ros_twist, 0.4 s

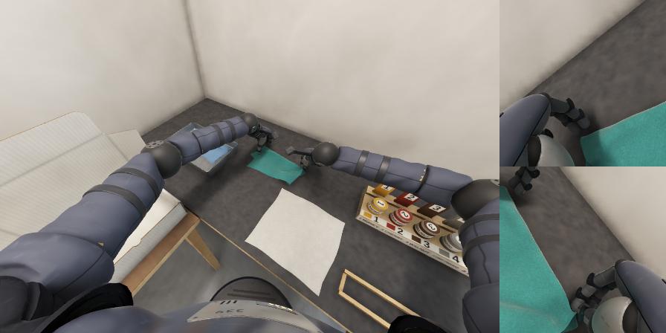R 596 -186 888, 0 0 -100, 99 -13 0, 0, tips 15 56 119, 23 58 124, 6 63 123, -10 43 55, -22 42 51. L 711 -10 890, 1 -1 -100, -89 46 -1, 57, tips 14 -11 124, 24 -83 126, 7 -83 126, -9 -40 66, -21 -39 59. Base. Head 5 50. Camera 127 7 1437, 64 6 -77, 9 -100 0

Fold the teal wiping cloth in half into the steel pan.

right_twist: {linear: {x: 0.000, y: 0.000, z: 0.000}, angular: {x: 0.00, y: 0.00, z: 0.00}}
right_gripper: {position: 0.000}
right_thumb: {thumb_x: 0.000, thumb_y: 0.000, thumb_z: 0.000}
right_index: {index_x: 0.000, index_y: 0.000, index_z: 0.000}
right_middle: {middle_x: 0.000, middle_y: 0.000, middle_z: 0.000}
right_ring: {ring_x: 0.000, ring_y: 0.000, ring_z: 0.000}
right_little: {little_x: 0.000, little_y: 0.000, little_z: 0.000}
left_twist: {linear: {x: 0.001, y: 0.001, z: -0.025}, angular: {x: 0.00, y: 0.00, z: 0.00}}
left_gripper: {position: 0.057}
left_thumb: {thumb_x: 0.000, thumb_y: 0.000, thumb_z: 0.000}
left_index: {index_x: 0.000, index_y: 0.000, index_z: 0.000}
left_middle: {middle_x: 0.000, middle_y: 0.000, middle_z: 0.000}
left_ring: {ring_x: 0.000, ring_y: 0.000, ring_z: 0.000}
left_little: {little_x: 0.000, little_y: 0.000, little_z: 0.000}
cmd_vel: {linear: {x: 0.000, y: 0.000}, angular: {z: 0.000}}
head: {pan: 0.00, tilt: 0.00}
